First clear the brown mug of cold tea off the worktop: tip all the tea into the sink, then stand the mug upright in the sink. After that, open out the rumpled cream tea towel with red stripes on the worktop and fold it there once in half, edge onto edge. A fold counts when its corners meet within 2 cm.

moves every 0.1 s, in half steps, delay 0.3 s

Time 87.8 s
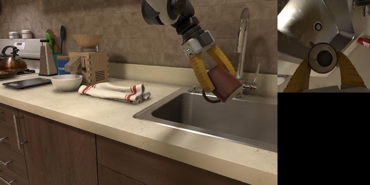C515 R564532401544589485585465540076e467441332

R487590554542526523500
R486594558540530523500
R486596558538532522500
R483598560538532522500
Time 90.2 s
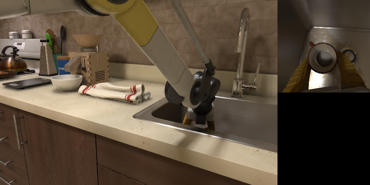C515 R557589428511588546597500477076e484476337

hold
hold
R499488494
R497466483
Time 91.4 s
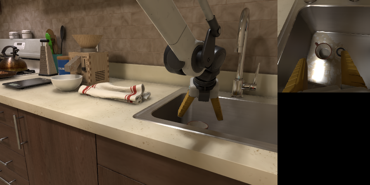C515 R555560419511588546597500477111e478449328

R453438521518462504500
R434470533523448507500
R424490539529440510500
R420496541531436510500
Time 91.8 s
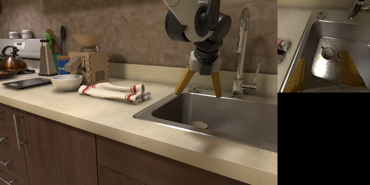C515 R549542421501585553600503493111e474440324

R418496538531434510500
R423498537529438510500
R428498534527442510500
R439498528521452508500
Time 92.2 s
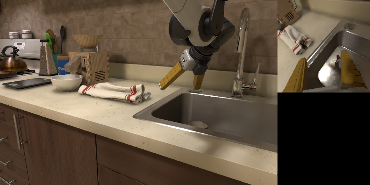C515 R532540429470572562592506538111e477446326

R450498522517462508500
R466500515513474507500
R482500508507484504500
hold
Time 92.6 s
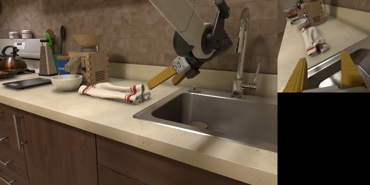C515 R519539435444560557572501569111e480457332

R498502502
hold
hold
R480490498495496495460
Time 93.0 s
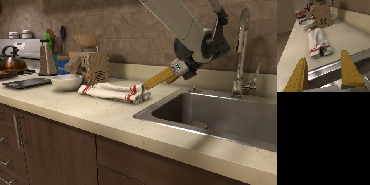C515 R516540436439558555567500574111e481461333

R458480497488494487460
R433472498482492478460
R416470499477490471500
R407478507474490466474
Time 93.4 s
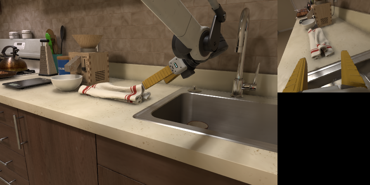C515 R512538436441562551565500576110e478455333

R401492516473490464500
R403508525472492466500
R407520534474492466500
R408528538476492466500
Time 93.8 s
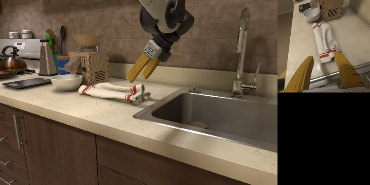C515 R493533438455582534560499580071e461439335

R413530537478494467500
R421532535482494470500
R436536532485496476500
R464542527491498486500
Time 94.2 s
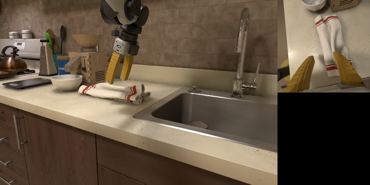C515 R473539445477596516555500583067e446437342

R486550526495498495500
R503546523
R510538520
R510534519
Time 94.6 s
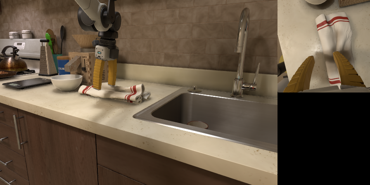C515 R463548452488599507553500585067e440444350

R511528517500500500460
R508516512500500500460
R503506505502500500460
hold
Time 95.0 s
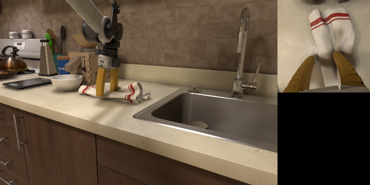C515 R466555456488599507553501585067e442452354

R500502498500500500460
hold
hold
hold
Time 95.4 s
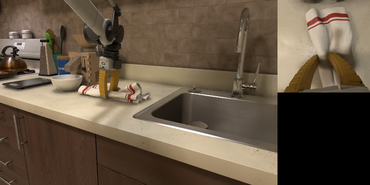C515 R466556456488599508553500585018e442452354

hold
hold
hold
hold
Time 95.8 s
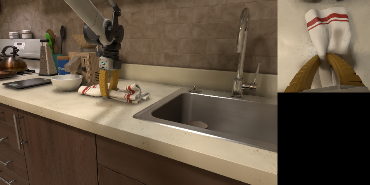C515 R466556456488599508553500585018e442452354

R497480493
R495458485
R490444471
R485442462
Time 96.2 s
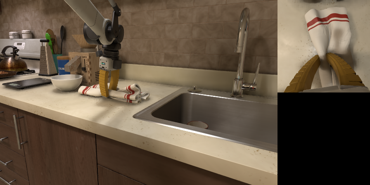C515 R466554456488599508553500585018e442451354

R479452453
R475464444
R472476439
R470484437
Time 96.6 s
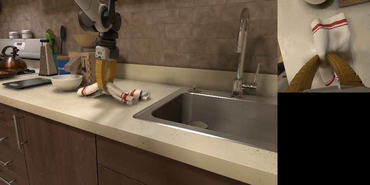C515 R463543448488599508553500585017e439439346

R469492434
R469498434
R470506437
R472512439
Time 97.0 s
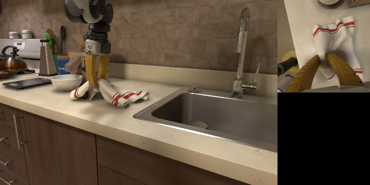C515 R456539434488599508553499585017e435427336

R475510446
R481508455
R489506475
hold
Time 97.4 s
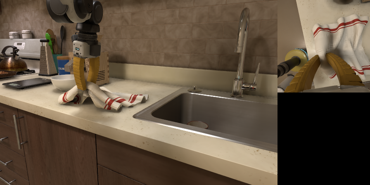C515 R450541421488599508553499585017e432420329

hold
hold
hold
hold
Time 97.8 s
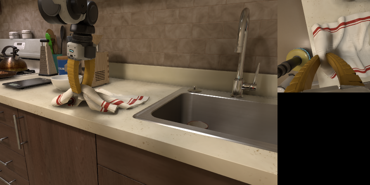C515 R449542418488599508553500585017e431419327

hold
hold
hold
hold
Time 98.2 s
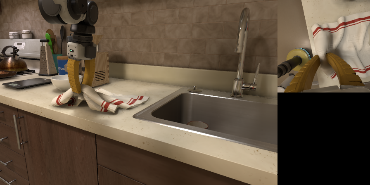C515 R449542418488599508553500585017e432419328

R495514493500510500500
R491530486500518500500
R490544481500522500500
R490548481500520500500
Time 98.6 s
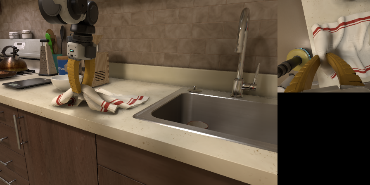C515 R448543417488599508555500583017e431419328

R491546486500514500500
R494538491498506500540
R497522495498502500540
R498508500500500500540
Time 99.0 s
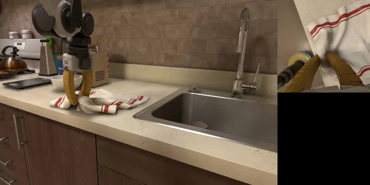C515 R446553414490599510566500575017e432421331

R500502500500500500540
R500500500500500500540
R500500500500500500526
R500500500
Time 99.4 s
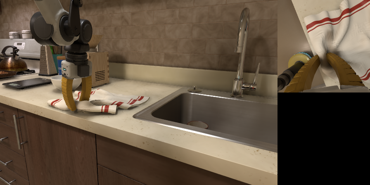C515 R445556413490599510567500574038e432423332

hold
R502498500500500502500
R503484496503496505500
R503466495506492509500
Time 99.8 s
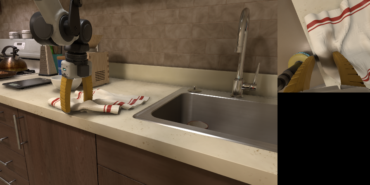C515 R446556413490599510567500574064e432423332

R506448493510486512500
R508438491513484515500
R506444491511486515500
R503460495508490512500
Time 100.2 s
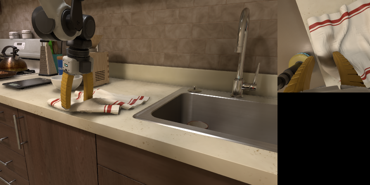C515 R446549412483598513562500578065e433419327

R502480498
R500494500502498502500
hold
hold
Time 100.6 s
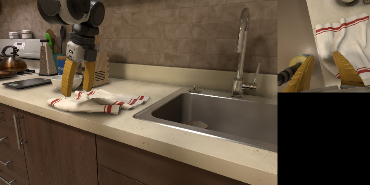C515 R447540411474595517556500583065e434415321

hold
hold
R498508498497498493477
R495518497492494488500
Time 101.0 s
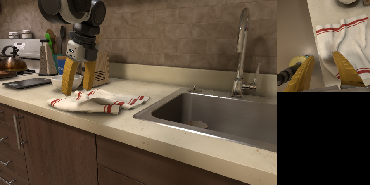C515 R447540411474595517556500583065e434415321

R489526496489490483500
R489532496490488481500
R493534496491492486500
R494536499494496491500
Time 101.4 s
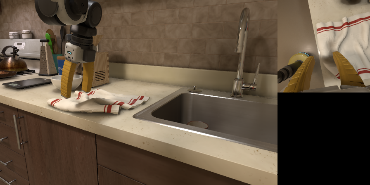C515 R446543410481597512552500585059e432416323

R498534500
R500530500
R500518498
R500506500
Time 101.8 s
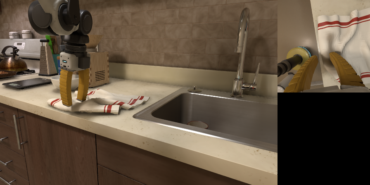C515 R445551410488599507549500587042e431420328

hold
R500500500500500500460
R500500500500500500460
R500500500500500500460
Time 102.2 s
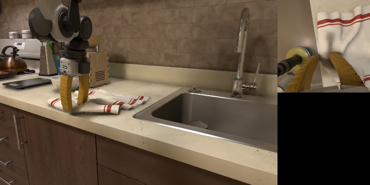C515 R445553410488599507549500587042e432421330

hold
hold
R500500500500500500469
hold
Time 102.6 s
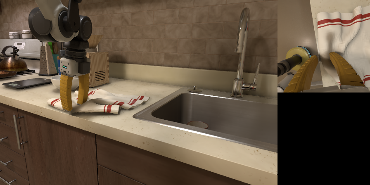C515 R445553410488599507549500587031e432421330

hold
hold
hold
R502478502
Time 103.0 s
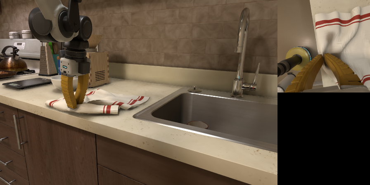C515 R445553410488599507549500587002e432421330

R505454507
R509446514
R514448523
R521456535
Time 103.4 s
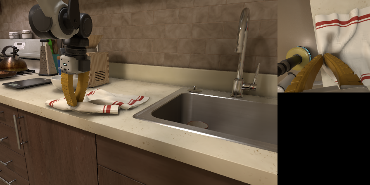C515 R445548410488599507549500587002e431419327

R526468542
R529476545
R525484538
R514490521
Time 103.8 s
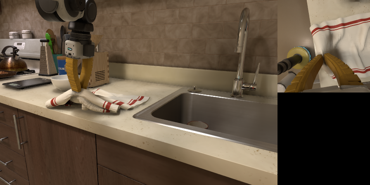C515 R449539417488599506549500587002e431418326

R505498507
hold
hold
hold
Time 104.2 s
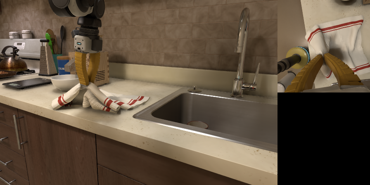C515 R453536423488599506549500587002e433420329

hold
R494514491
R488528481
R483536474
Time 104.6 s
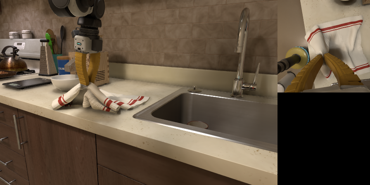C515 R453537423488599507549500587002e433420328

R483538474
R486538477
R488536479
R488532481
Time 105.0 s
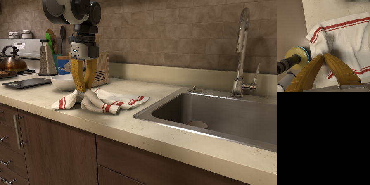C515 R450544418488599507549500587002e432420329

R491528484500498500540
R496516491500498500540
R498504498498500502540
R500500500498500502540
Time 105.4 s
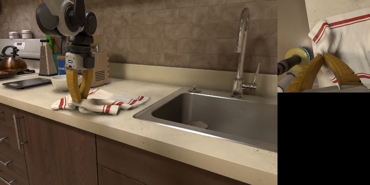C515 R447551414488599507548499587002e432421330

R500500500500500500524
hold
R500496500
R502474502
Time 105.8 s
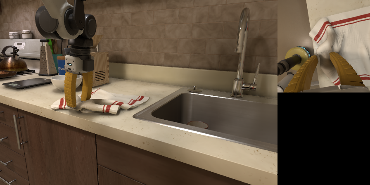C515 R447552413488599507548500588047e432422331

R501450504500504500540
R503446507498516500540
R508456512498530500540
R510474519498546500524
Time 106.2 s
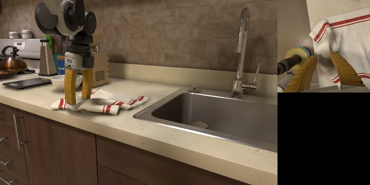C515 R447546414488599507549500587063e432419328

R512488521498558500500
R513496525498562500500
R513496525498562500500
R514496523498562500500
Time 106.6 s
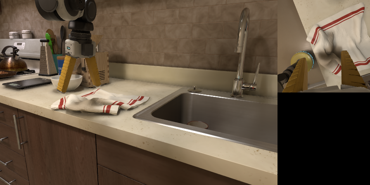C515 R449539417491599508575502567111e431418325

R514496523498564498500
R514496523498564498500
R512496523498562500500
R514494521498562500500
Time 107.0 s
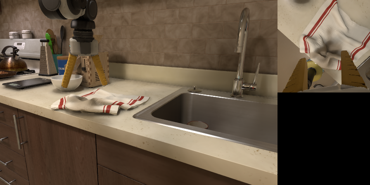C515 R452539422496599510597502525111e431419328

R514496521496562499500
R512496521498556500500
R510498519498548500500
R508498512498536500500
